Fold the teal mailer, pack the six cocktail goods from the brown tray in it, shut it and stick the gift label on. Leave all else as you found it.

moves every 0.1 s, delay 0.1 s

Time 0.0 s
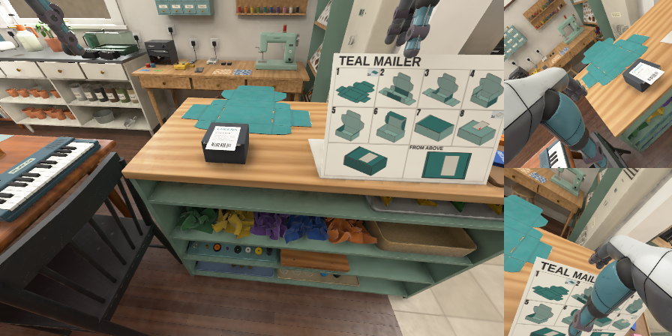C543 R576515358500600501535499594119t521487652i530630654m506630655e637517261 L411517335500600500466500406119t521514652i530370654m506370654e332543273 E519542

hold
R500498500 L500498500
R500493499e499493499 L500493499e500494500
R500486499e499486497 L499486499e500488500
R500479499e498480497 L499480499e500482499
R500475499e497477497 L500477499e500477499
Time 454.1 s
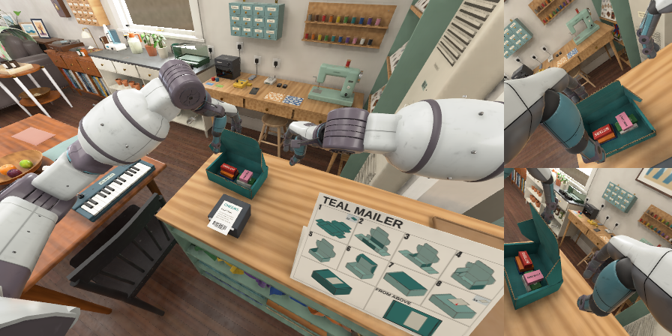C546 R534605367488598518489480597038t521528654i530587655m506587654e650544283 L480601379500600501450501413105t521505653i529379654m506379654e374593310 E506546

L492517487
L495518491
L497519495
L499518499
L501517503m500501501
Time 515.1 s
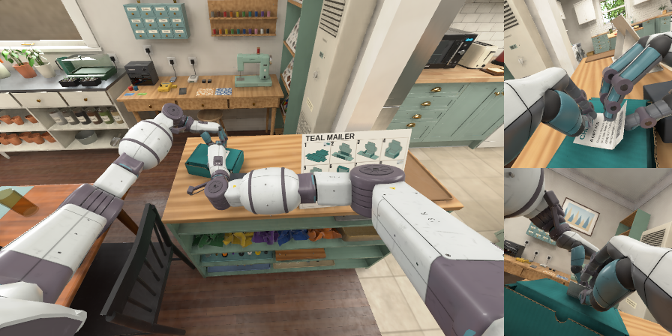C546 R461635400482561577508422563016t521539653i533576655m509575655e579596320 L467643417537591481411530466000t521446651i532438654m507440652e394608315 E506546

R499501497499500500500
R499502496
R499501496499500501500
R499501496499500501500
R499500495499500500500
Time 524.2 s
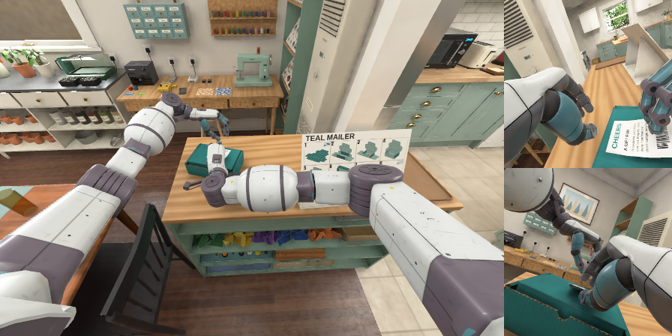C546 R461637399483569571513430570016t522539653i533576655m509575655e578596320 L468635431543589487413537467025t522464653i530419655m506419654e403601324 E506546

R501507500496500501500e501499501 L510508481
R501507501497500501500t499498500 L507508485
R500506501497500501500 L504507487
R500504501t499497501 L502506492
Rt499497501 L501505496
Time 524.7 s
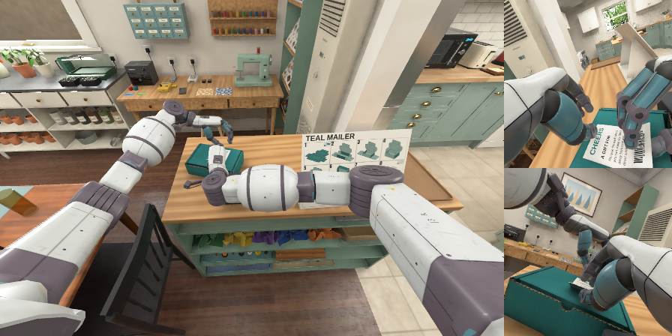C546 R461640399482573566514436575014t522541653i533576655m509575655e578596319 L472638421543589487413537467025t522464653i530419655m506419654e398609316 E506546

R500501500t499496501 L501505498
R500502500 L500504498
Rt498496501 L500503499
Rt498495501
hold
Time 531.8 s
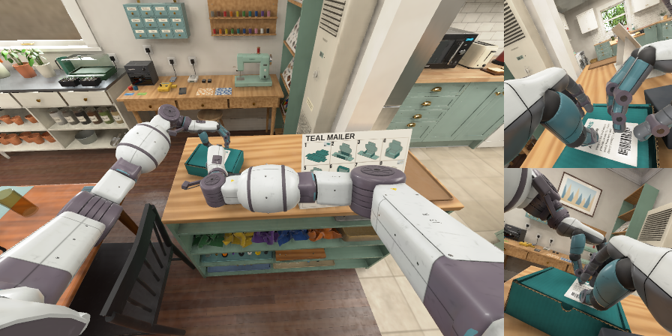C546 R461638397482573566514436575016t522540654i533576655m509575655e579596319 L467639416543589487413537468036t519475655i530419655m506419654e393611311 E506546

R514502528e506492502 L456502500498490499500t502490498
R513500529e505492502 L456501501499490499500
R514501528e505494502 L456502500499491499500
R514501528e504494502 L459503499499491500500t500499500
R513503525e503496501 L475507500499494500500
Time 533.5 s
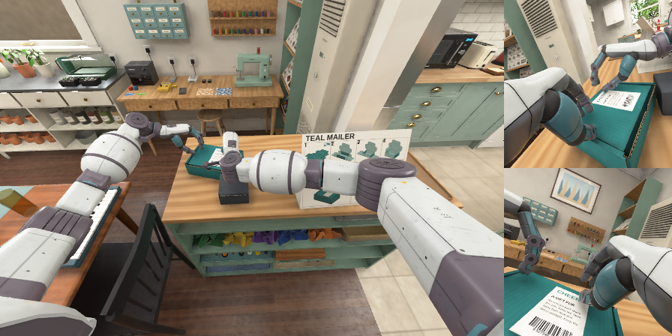C546 R473640421482573566514436575016t522540654i533576655m509575655e582591321 L438643417547588494423537449025t521465653i530419655m506419654e379612300 E506546

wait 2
L501504500t501500500
L501505500
L501506500
L501507501t500501501
R500501501
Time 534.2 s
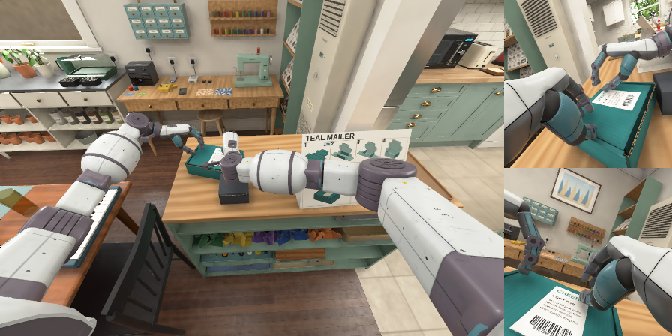C546 R473640421482573566514436575016t522540654i533576655m509575655e583591321 L438643417547588494423537449024t522463653i530419655m506419654e379612301 E506546

hold
L503506500t499503501
hold
Lt499504501
L503507501
R500502501 Lt499505501
R500503502 Lt498505501
R500503502t499499500
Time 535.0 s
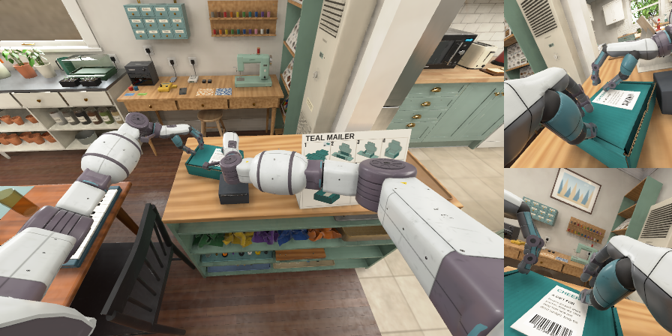C546 R473640421482573566514436575015t522541653i533576655m509575655e583592321 L437643418546588494423537449023t522463653i530419655m506419654e379612301 E506546

R497503503t499498500 Lt498506501
R490503504
R484502506
R481502506t500495501 Lt499506501
R481502506 Lt499506501
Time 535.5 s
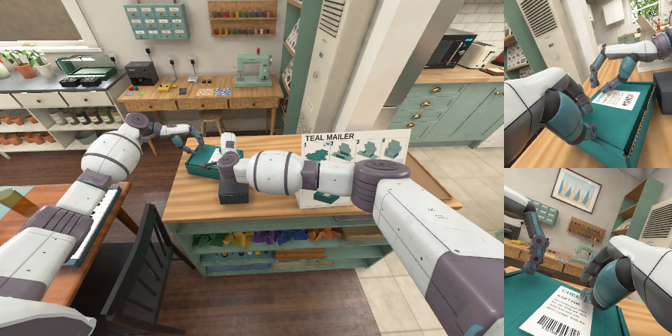C546 R469641422482573565514436576012t521544652i533576655m509575655e579593322 L437643418546588494423537449024t521464653i530419655m506419654e379612301 E506546

R481503505t501494501 Lt499507501
R481502506t501493502
R482502506t501492502
R484502502t501491502 Lt499507501
R489504494
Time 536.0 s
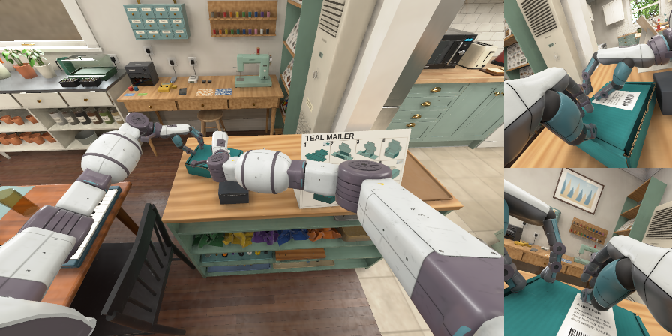C546 R460641424482573566514436576012t520543652i533576655m509575655e570594323 L437643418546588494423537449024t521464653i530419655m506419654e379612301 E506546

R493504488t501491502 Lt498508501
R496503486t501490502
R500503488 Lt498508502
R508503492t500489503
R515503496
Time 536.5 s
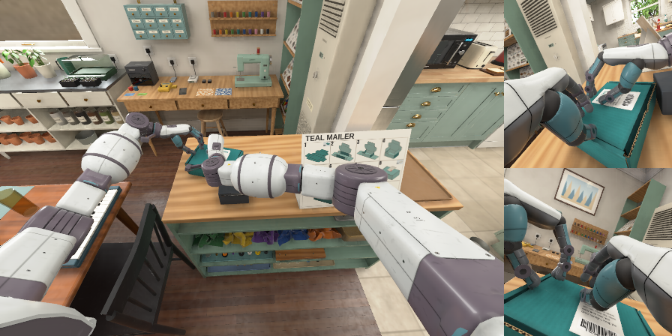C546 R457641419482573566514436575013t523542652i533576655m509575655e569597322 L438643418546588494423537449024t521464653i530419655m506419654e379612301 E506546

R518504498t497489502
R519504498t494490502 Lt498509502
R519504498
R519504498t492490502
R518504498t492490501
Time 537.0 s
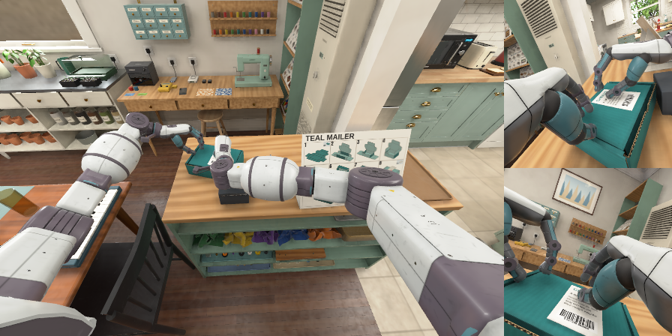C546 R466641416482573566514436575015t525541654i533576655m509575655e578598320 L438643418547588494423537449024t521464653i530419655m506419654e379612301 E506546

R514504495t492490501 Lt499509501
R506505491t493490501 Lt499510501
R499505488t494491501
R496504486t495490501
R492504489 L501509500
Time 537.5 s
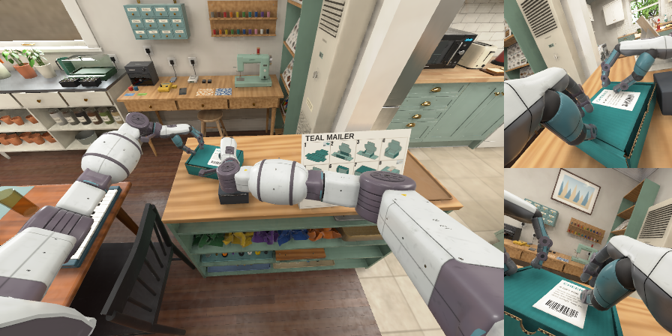C546 R471641412482573566514436575015t519541653i533576655m509575655e584599317 L438643418546588494423537449025t521465653i530419655m506419654e379612301 E506546

R487504497t499489501 L501508500
R482504503
R480504506t503490502
R481504506t504491502
R481504505t505491503
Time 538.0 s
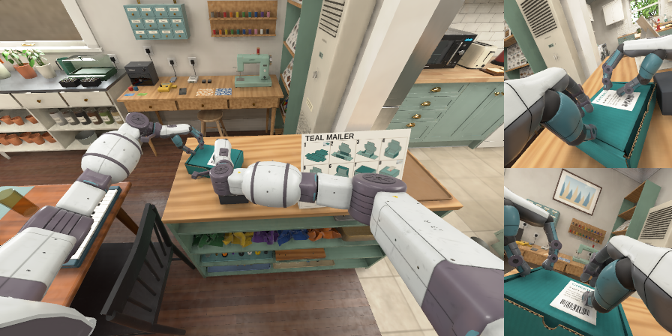C546 R464640410482573566514436575016t516539652i533576655m509575655e579601317 L438643418546588494423537449025t521465653i530419655m506419654e379612301 E506546

R481504505t505492503
R480504505t505492502
R484505502
R489505494t504493502
R494504488t503493502
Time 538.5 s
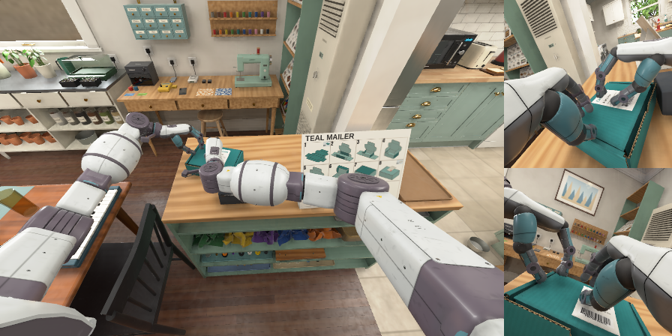C546 R456640411482573566514436575017t521539653i533576655m509575655e570602318 L438643418546588494423537449025t521465653i530419655m506419654e379612301 E506546

R495503486
R500503488
R508504492t499493501
R515505496t497494501
R518505497t496495500
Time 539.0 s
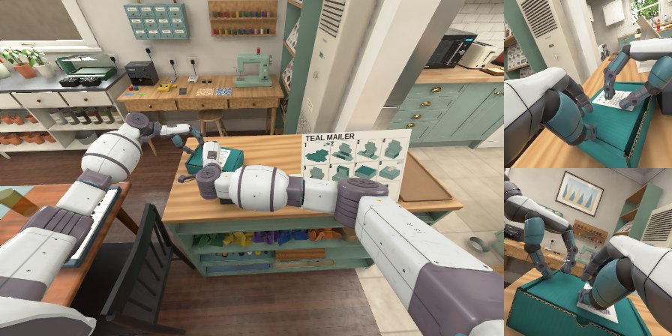C546 R455640405482573566514436575017t526539654i533576655m509575655e572605317 L438643418547588494423537449025t522465653i530419655m506419654e379612301 E506546

R518504497t494495500 L501509500
R518504497
R518504497t494494501
R518504498t495495501
R513504496t494494501
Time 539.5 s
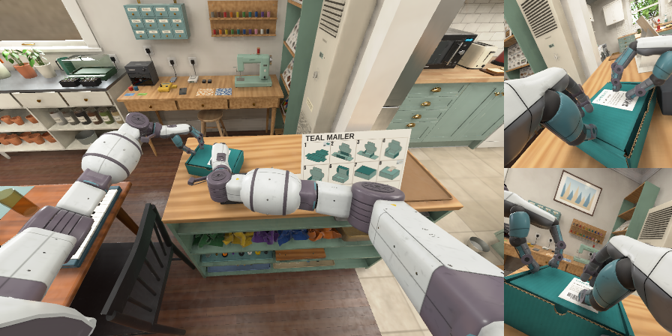C546 R464641403482573566514436575016t523540653i533576655m509575655e581606314 L438643418547588494423537449025t522465653i530419655m506419654e379612301 E506546

R505504492t495494501
R499504488
R496504486
R493504490
R488504498
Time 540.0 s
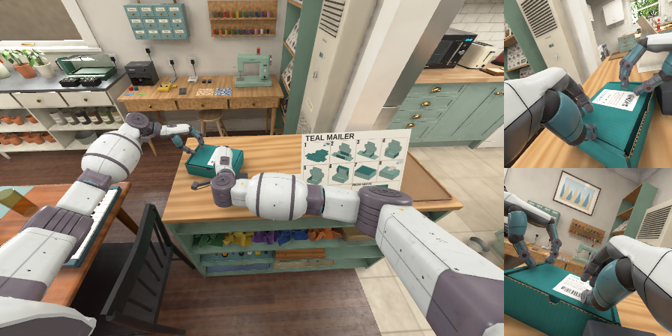C546 R467641398482573566514436575015t519541653i533576655m509575655e584608311 L438643418546588494423537449025t522464653i530419655m506419654e379612301 E506546

R483504503t501493501
R480504505t502492502
R480504506t503492502
R481503506t503492502
R482504506t504492502
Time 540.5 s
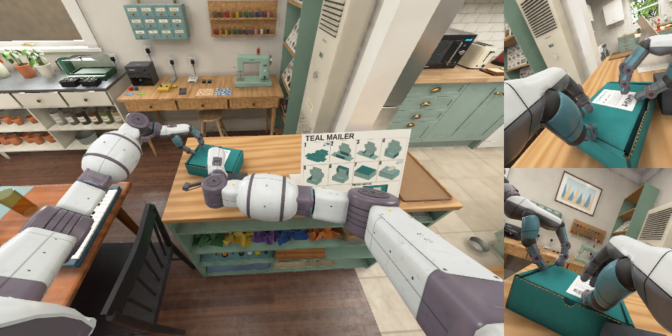C546 R459641398482573566514436575015t518541653i533576655m509575655e577610312 L438643418546588494423537449025t521465653i530419655m506419654e379612301 E506546

R481504505t504492502
R485504504 Lt499509502
R491504503t503492502
hold
hold
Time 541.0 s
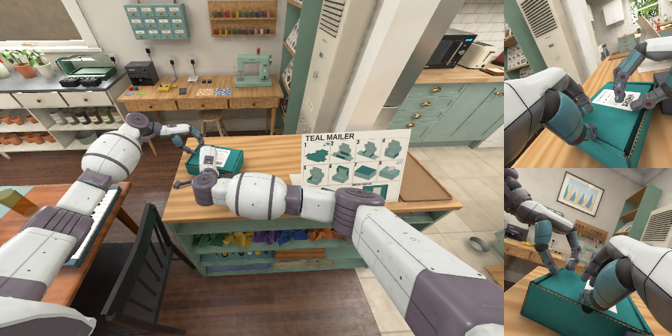C546 R452641400482573566514436575015t521540653i533576655m509575655e570611313 L438643418546588494423537449024t521464653i530419655m506419654e379612301 E506546

R499501502 L501504500
R499496501t502491501i500501500m500502500 L500499500t499511501i500498500m500498500
R499488500t502491501 L498490501t500515501i500495500m500495500
R500480498t500495500e503491505 L496481500t500510500i500499500m500499500
R503471493t499500499i500504500m500504500e507487506 L492473499i500497500m500497500
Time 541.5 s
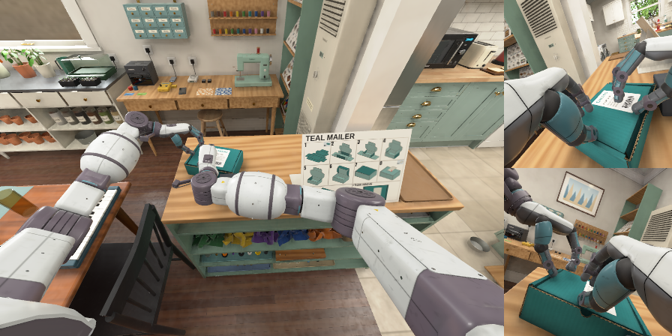C546 R452639399482573565514436576024t523533654i533577655m509577655e570610312 L438641417547588493423537448035t521472654i530417655m506417654e378611300 E506546

R507466488t498500499i500507500m500507500e510487506 L488471497t501498499i500495500m500495500
R508464486t498496499i500510500m500510500e512488505 L487470496t501500499i500491500m500491500
R510465486t499502500i500501500m500501500e512488504 L486471496t501495499i500498500m500498500
R514465483t499500500i500502500m500502500e516488503 L483473495t500499500i500497500m500497500
R518467478t500497500i500503500m500503500e520489501 L481477494t500503500i500496500m500496500
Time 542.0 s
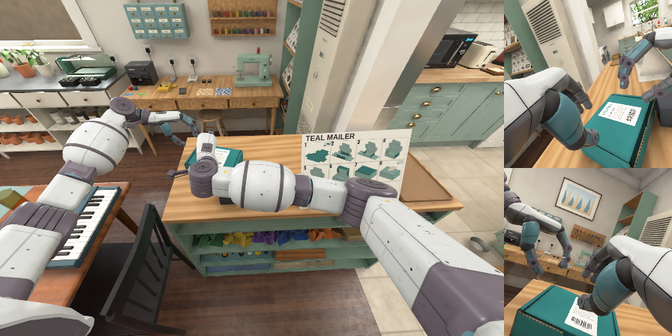C546 R456620393482573566514436575035t522530653i534585655m509585655e576604316 L432625416547588494423537449045t521475653i530410655m506410654e373605300 E506546

R522467475t500492500i500509500m500508500e522490500 L481479492t500508500i500491500m500491500
R523465475t500489500i500511500m500510500e521489500 L481477492t500511500i500490500m500490500
R522466475t500489500i500511500m500511500e520488500 L480478492t500512500i500489500m500489500
R520469477t500488500i500511500m500511500e517489500 L482481493t500512500i500489500m500489500
R513481486t500488500i500511500m500511500 L488489496t500512500i500489500m500489500
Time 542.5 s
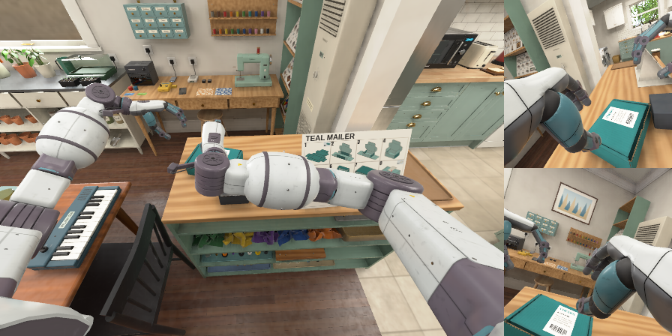C546 R466601380481573566514436575053t521521654i534595655m509595655e587598316 L421612413547588494423538449065t521484653i530399655m506399654e366600298 E506546

R504495495t500488500i500511500m500511500 L496497499t500512500i500489500m500489500
Rt500489500i500511500m500511500 Lt500511500i500489500m500489500
Rt500489500i500511500m500512500 Lt500511500i500489500m500489500
Rt500489500i500511500m500511500 Lt500511500i500489500m500489500
Rt500488500i500511500m499511500 Lt500511499i500490499m500489500
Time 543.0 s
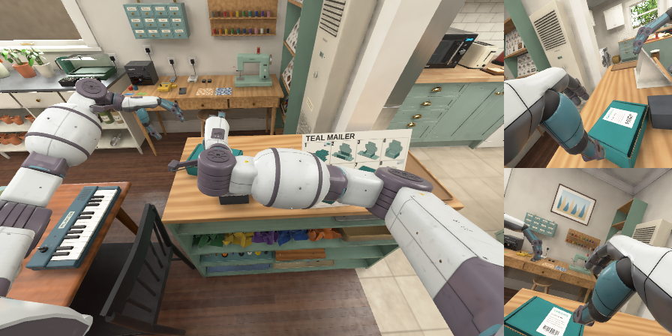C546 R469596377482573566514436575088t521504654i534613655m510612655e590596316 L418609412547588494423537449101t521503653i530381655m506382655e365598297 E506546

Rt500489499i500509500m499511500 L500501499i500493499m500492500
R500500499t501490498i500507500m500511500 L500501499m500495500
Ri500505499
Ri500504499
hold
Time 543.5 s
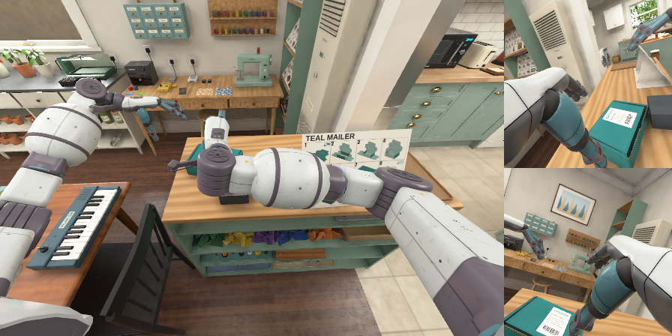C546 R469596376482573566514436575119t522487652i534627654m509629655e590596316 L418609412547588494423537449119t521513652i530372654m506370655e365598297 E506546

R500501500
hold
hold
hold
hold
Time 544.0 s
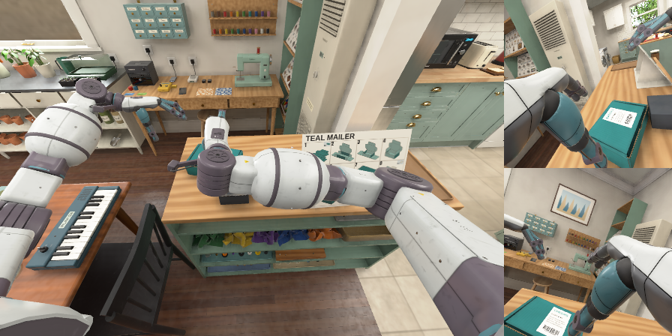C546 R469596376482573566514436575119t522486652i534630654m509630655e590596316 L418609412547588494423537449119t521513652i530372654m506370655e365598297 E506546

hold
hold
hold
hold
hold
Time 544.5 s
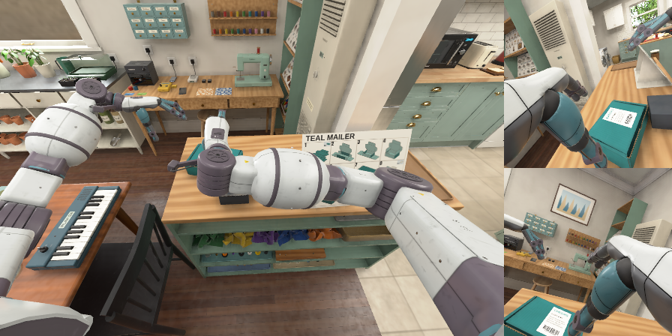C546 R469596376482573566514436575119t522486652i534630654m509630655e590596316 L418609412547588494423537449119t521513652i530372654m506370655e365598297 E506546

done
